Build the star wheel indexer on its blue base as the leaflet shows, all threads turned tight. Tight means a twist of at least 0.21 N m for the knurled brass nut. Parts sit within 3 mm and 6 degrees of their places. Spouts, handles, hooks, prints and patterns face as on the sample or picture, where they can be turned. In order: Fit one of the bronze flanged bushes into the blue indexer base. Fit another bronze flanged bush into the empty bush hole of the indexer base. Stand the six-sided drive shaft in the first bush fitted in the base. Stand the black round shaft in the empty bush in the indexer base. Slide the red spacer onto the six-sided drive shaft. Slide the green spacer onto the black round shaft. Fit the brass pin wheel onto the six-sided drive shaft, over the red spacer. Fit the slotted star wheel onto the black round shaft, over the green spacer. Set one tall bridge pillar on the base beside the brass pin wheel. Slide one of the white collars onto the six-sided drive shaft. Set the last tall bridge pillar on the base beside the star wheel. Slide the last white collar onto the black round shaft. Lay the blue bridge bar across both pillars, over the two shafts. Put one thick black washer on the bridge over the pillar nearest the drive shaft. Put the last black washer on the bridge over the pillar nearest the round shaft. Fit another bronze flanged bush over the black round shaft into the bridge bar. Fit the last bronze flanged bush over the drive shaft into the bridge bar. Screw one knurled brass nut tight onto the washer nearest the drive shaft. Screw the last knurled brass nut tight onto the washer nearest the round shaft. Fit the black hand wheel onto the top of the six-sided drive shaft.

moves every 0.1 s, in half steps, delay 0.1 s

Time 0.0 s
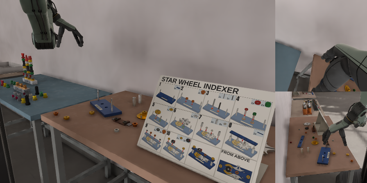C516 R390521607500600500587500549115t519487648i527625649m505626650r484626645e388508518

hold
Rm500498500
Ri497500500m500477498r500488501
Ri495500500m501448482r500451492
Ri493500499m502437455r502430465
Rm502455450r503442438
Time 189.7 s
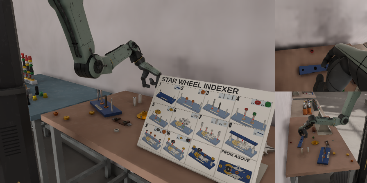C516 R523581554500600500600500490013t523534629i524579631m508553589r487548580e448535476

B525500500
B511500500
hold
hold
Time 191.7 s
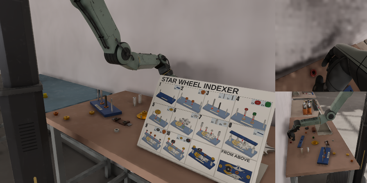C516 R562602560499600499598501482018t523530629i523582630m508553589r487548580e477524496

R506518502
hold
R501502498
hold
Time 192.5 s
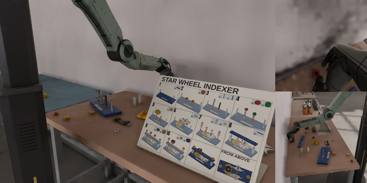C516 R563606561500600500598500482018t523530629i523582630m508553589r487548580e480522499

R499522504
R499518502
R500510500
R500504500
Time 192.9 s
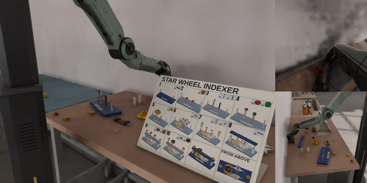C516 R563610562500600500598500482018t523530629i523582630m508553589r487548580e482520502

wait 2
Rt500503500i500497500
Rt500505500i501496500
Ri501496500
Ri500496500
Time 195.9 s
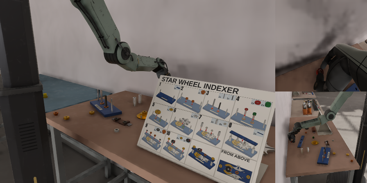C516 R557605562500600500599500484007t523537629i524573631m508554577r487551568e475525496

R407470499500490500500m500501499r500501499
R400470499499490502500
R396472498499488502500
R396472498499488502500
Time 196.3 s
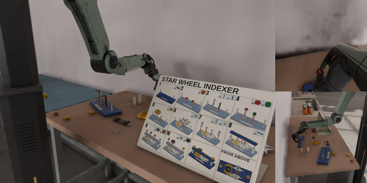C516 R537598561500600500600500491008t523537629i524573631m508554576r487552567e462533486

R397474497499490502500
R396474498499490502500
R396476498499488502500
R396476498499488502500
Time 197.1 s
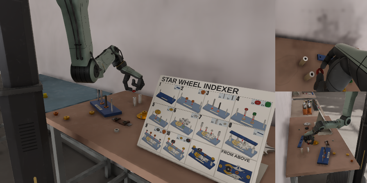C516 R491586560501600500600499509008t523537629i524573631m508555576r487552567e445539469

R393480499499488502500
R393480499499488502500
R398484498499490502500
R405488499498490503500
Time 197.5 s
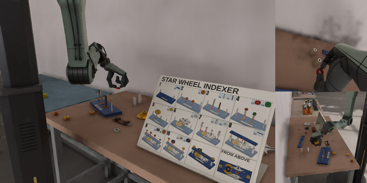C516 R468582560501600500599499517008t523537629i524573631m508555576r487552567e442540466

R418492501498490503500
R432496501501492503500
R455504499
R474508500499498502500
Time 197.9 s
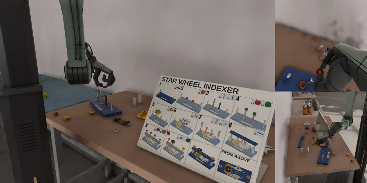C516 R449580560501600500597499524008t523537629i524573631m508555576r487552567e439540466

R490506501499498502500
R497502501
hold
hold
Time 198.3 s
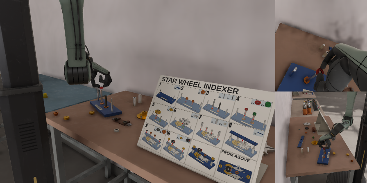C516 R447581560500600500597500525008t523537629i524573631m508555576r487552567e439539466

R499508502
R498516503
R498518503
R499514502
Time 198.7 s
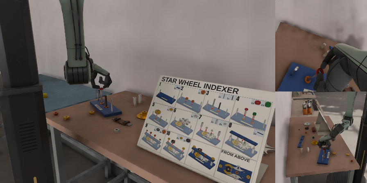C516 R446583560500600500597500525008t523537629i524573631m508555576r487552567e439539466

R500508500
hold
hold
R500510500
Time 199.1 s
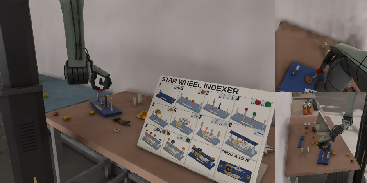C516 R446585560500600500597500525008t523537629i524573631m508555576r487552567e439539466

R500524500
R500540500
R500552500
R498554499
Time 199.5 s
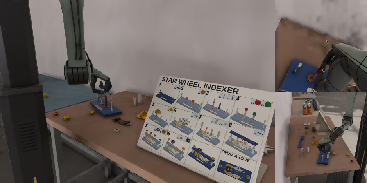C516 R446592560500600499597500525008t523537629i524573631m508555576r487552567e439540466

R498550499
R500542500
R502532501
R500520500
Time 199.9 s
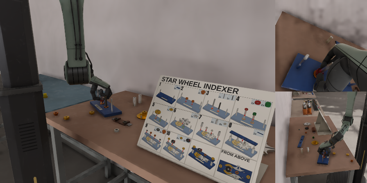C516 R446603560500600500597500525008t523537629i524573631m508555576r487552567e439540465

R500512500
R500506500
hold
Rt500506498
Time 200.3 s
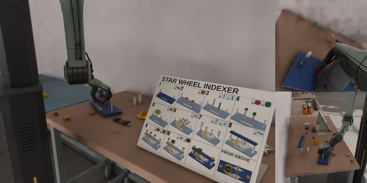C516 R446604560500600500597500525008t523537629i524573631m508555576r487552567e439540466

hold
hold
Rt500505498i501495497
Rt500502499i500498499
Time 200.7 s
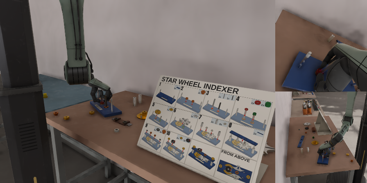C516 R446604560500600500597500525008t523537629i524573631m508555576r487552567e439540466

Rt500499500i500501500
hold
Rt500498500i500502500
hold
Rt500497500i499503500
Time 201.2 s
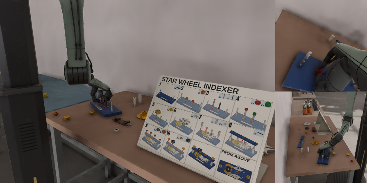C516 R446604560500600500597500525010t523535629i524575630m508555576r487552567e439540465

Rt500496500i499506500m500499504r500499504
Rt500498500m500498508r500499506
Rm500498509r500499506
Rm500499508r500499506
Rm500500506r500499506
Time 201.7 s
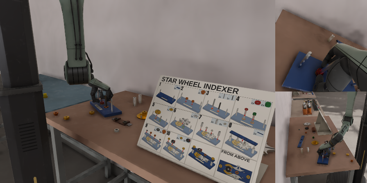C516 R446604560500600500597500525015t523532629i523581631m508552584r487550573e439540465

Rr500498505
hold
hold
R500488500t500497500i500503500
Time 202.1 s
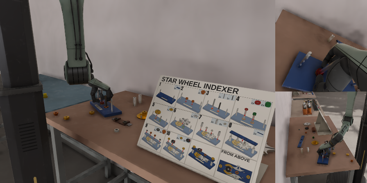C516 R446604560500600500597500525015t523532629i523581631m508552589r487548579e439540466

R500472500
R500454500
R501438498
R500432500
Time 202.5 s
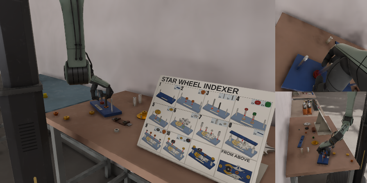C516 R446598560500600500597500525019t523530629i523584631m508552589r487548579e439540465

R500436500
R504448498500502500500
R511464491500506500500
R529480478498510499500
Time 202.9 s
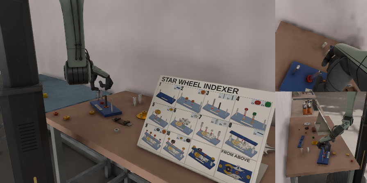C516 R446585560500600500597500524019t523530629i523584631m508552589r487548579e439540466

R546490466498516499500
R565498452500522500500
R578502444500526500500
R583506440500530500500
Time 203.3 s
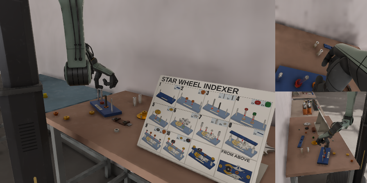C516 R458582551500600500599500510019t523530629i523584631m508552589r487548579e442540459

R584508438498530499500
R584512438498530499500
R584512438499530497500
R585514436499530497500
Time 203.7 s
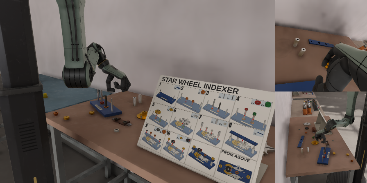C516 R474583539499600500600501490019t523530629i523584631m508552589r487548579e442540453

R585516436499530497500
R584518438499530497500
R586520439499530497500
R586522439498528499500
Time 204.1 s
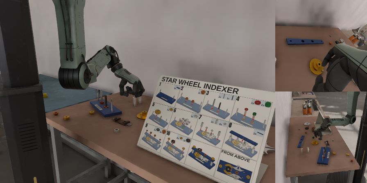C516 R493587525499600500595501468019t523530629i523584631m508552589r487548579e441540448

R583522440498528499500
R583524440499530497500
R583528440499530497500
R577532445498528496500
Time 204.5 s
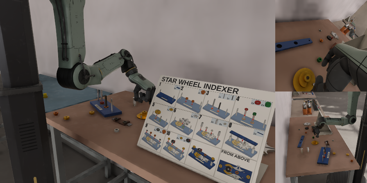C516 R511592512498600500586502448019t523530629i523584631m508552589r487548579e440540450

R568536451498526496500
R553538463499522497500
R538536475499516497500
R522528485499512497500
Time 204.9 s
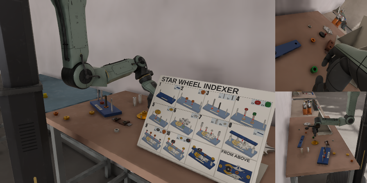C516 R527600500499600501573501432019t523530629i523584631m508552589r487548579e444540455

R509518494
R501510498498502499500
R500504500
hold
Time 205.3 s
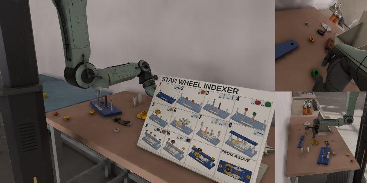C516 R529604499500600500570500429019t523530629i523584631m508552589r487548579e444540456

hold
R503506502
R506512506
R506522506
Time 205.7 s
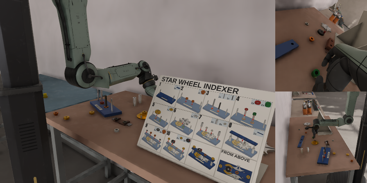C516 R529605499500600500570500429019t523530629i523584631m508552589r487548579e445540457

R505528503
R502522501
R500512500
R500506500
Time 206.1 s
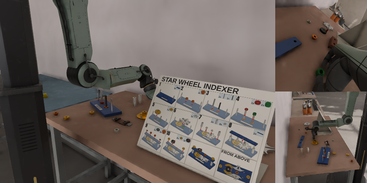C516 R530609500500600500570500429019t523530629i523584631m508552589r487548579e446540458

hold
hold
Rt500502500i500498500
Rt499505500i500495500
Ri500495500
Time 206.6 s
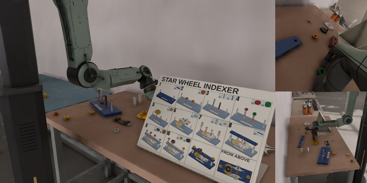C516 R530610500500600500570500429016t522532629i523581631m508552589r487548579e446540458

Rt500503500i501495500
Ri500495500
Rt500501500i500495500
Rt500502500i501495500
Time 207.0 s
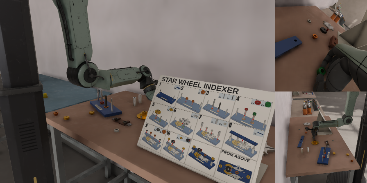C516 R530610500500600500570500429010t522535629i523576631m508552589r487548579e446540458

Rt500500499i500499499
Rt500502498i500498498m500500498r500500498
Rt501504498i501496497m500500496r500500496
hold
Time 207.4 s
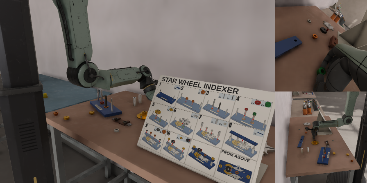C516 R530610500500600500570500429009t522535628i524574630m508552587r487548577e446540458

Rt501505499i501494498m500500496r500500496
Rm500500496r500500497
Rm500500496r500500497
Rt500505498m500500496r500501497
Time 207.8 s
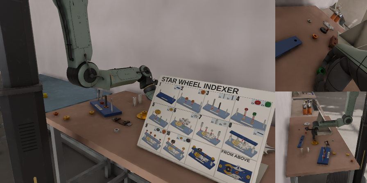C516 R530610500500600500570500429008t523536628i524574630m508553582r487548573e446540458

R500498500
R499490502m500500496r500501497
R495480508500496500500
R483472522500490500500m500501497r500501498
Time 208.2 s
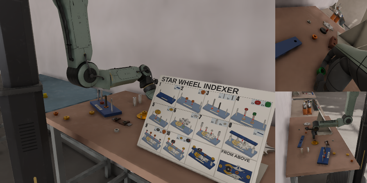C516 R530608501500600500571500430008t523536628i524574630m508553577r487550569e446540458

R472468539500486500500
R456466555500480500500m500501499r500502499
R443464565500474500500
R432466568502472501500
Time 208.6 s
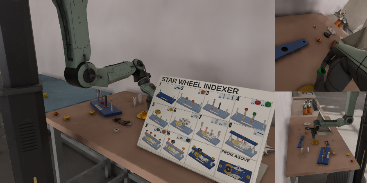C516 R522601510501600500579499439008t523536628i524574630m508554576r487551568e445540457

R425468566501472503500
R422468564501472503500
R419470561501472503500
R415472557501472503500
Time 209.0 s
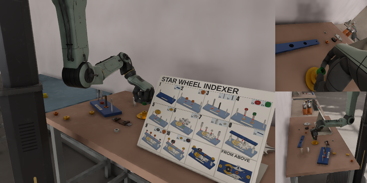C516 R506594525501600500590499457009t523536628i524574630m508554576r487552568e443540455

R414474551501474503500
R410474546501472503500
R407476544501472503500
R404478540501472503500
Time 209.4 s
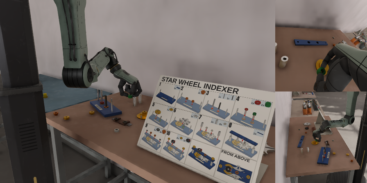C516 R486588535501600499597499477009t523536628i524574630m508554576r487552568e442540454

R405480535501472503500
R408484528501474503500
R414488522501476503500
R427494517501480503500
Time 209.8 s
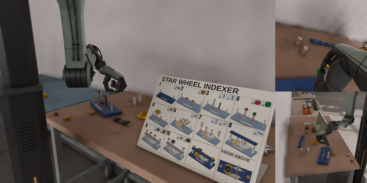C516 R464584543501600500600499499009t523536628i524574630m508554576r487552568e442540455

R443500510501484503500
R463506505501490503500
R480510501501494503500
hold
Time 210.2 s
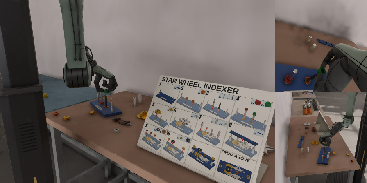C516 R455584544500600500600500507009t523536628i524574630m508554576r487552568e442540455

R499502502
hold
R500500500
R500502500
R500508500
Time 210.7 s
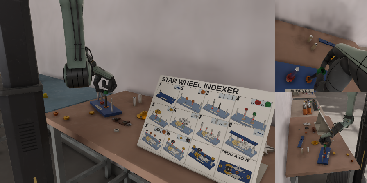C516 R454585545500600500600500508009t523536628i524574630m508554576r487552568e442540455

R498516499
R498518499
R500516500
R500510500
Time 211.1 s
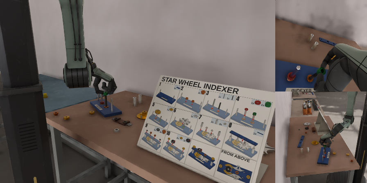C516 R454588545500600500600500507009t523536628i524574630m508554576r487552568e442540454

hold
hold
hold
R500508500
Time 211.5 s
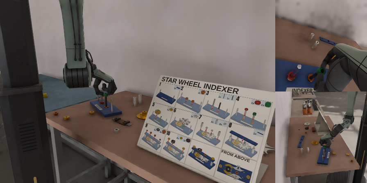C516 R454589545500600500600500507009t523536628i524574630m508554576r487552568e442540454

R500518500
R500532500
R500542500
R500544500
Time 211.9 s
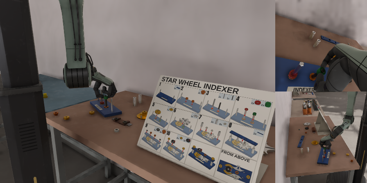C516 R454594545500600500600500508009t523536628i524574630m508554576r487552568e442540454

R500538500
R500532500
R500526500
R500516500
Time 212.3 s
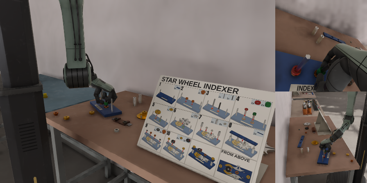C516 R454603545500600500600500508009t523536628i524574630m508554576r487552568e442540454

R500510500
hold
hold
hold
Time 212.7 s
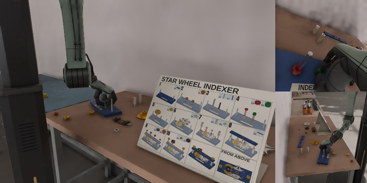C516 R454604545500600500600500508009t523536628i524574630m508554576r487552568e442540454

Rt500502499i500497499
Rt500500499i500499500
Rt500499500i500501500
hold
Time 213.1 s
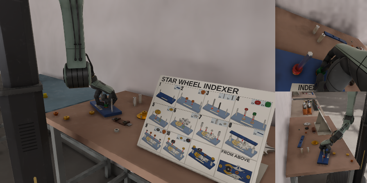C516 R454604545500600500600500508010t523535628i524575631m508554576r487552568e442540454

Rt500499500i500501499
Rt500498500
Rt500494502i499505500m500500501r500500501
Rt500495500i499506500m500499506r500498505
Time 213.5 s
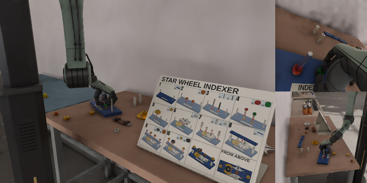C516 R454604545500600500600500508012t523534628i523577630m508554576r487552568e442540454

Rt500498500i500504500m500498509r500499506
Rt500501499i500501500m500498509r500499506
Rm500500507r500499506
Rt500501500m500501505r500498505
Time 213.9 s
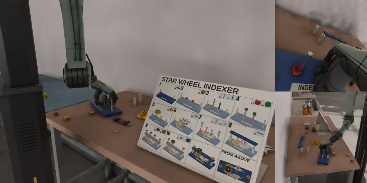C516 R454604545500600500600500508017t522531629i523582630m508551586r487550575e442540454

hold
hold
R500488500t500498500i500503500r500500501
R500474500
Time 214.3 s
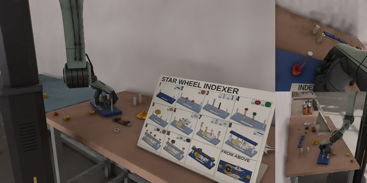C516 R454604545500600500600500508017t522531629i523581630m508553589r487548579e442540454

R500454500t500498500
R500438500
R502434501498496499500
R507438504498490499500
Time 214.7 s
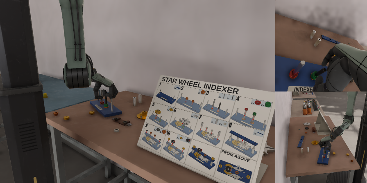C516 R454593545500600500600500508020t522529629i523584630m508553589r487548580e442540454

R519454510500480500500
R532468516500472500500
R539476521500466500500
R541478522500464500500
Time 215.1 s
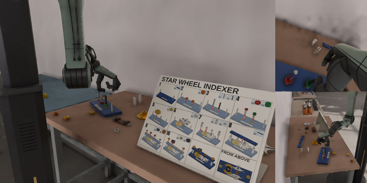C516 R459583548500600500597501525020t522529629i523584630m508553589r487548580e443540452

R544478520501464498500
R547478516501464498500
R546480514503464499500
R547480512503464499500
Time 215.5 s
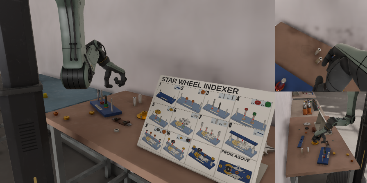C516 R469579552500600499586501551020t522529629i523584630m508553589r487548580e442540449

R549480509501464498500
R550480504501464498500
R550480500500464500500
R550482497500464500500
